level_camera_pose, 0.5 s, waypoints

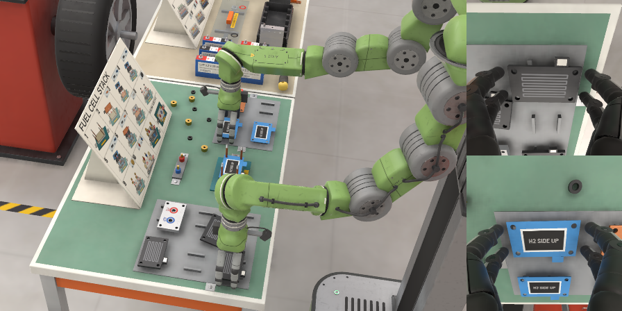R 48 1279 1536, 1 100 -1, 14 1 99, 108, tips 18 -62 147, 18 62 147, -18 61 147, -18 -62 147. L 57 1276 1002, 0 100 -1, -18 -1 -98, 107, tips 19 62 147, 18 -61 147, -18 -61 147, -18 61 147. Base. Camera 1296, 3 67 74, 100 -5 0
R512820634501600499514501599108t500500500i500500500m500500500r500500500 L514819501500600499482499402107t500500500i500500500m500500500r500500500 B500500500

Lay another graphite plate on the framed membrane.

R512820634500600499514501599094t500506500i500491500m500494500r500509500 L514819501500600499482499402097t500494500i500505500m500505500r500495500
